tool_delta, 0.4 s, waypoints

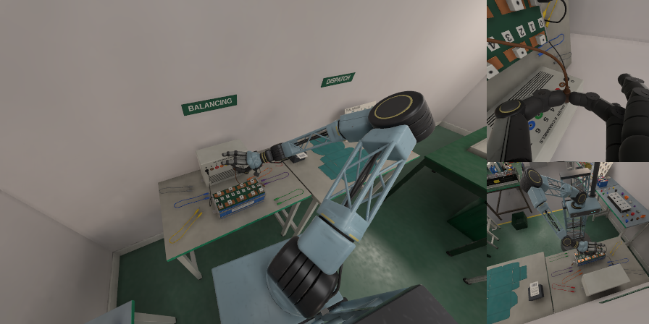R -54 688 643, -88 48 5, -48 -87 -9, 4, tips 0 -16 159, 30 94 176, 0 12 159, -30 94 176. Camera 954, 0 71 71, 100 0 0

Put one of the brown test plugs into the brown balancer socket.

R514481595493499489496t500518487i500500500m500473481
